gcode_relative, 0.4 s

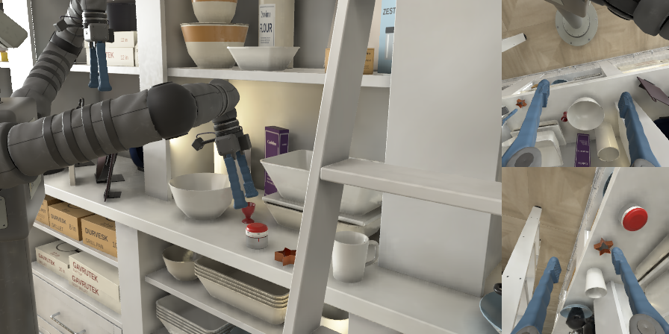R 593 -81 184, 22 -17 -96, 51 86 -4, 93. L 259 221 444, 0 0 -100, -20 98 0, 124. Camera 283 -1184 534, 27 93 -23, 96 -28 0

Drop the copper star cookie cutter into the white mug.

T1 G91 G1 X59.8 Y5.1 Z-54.7 A-0.3 B-3.1 C-7.3 S93.2
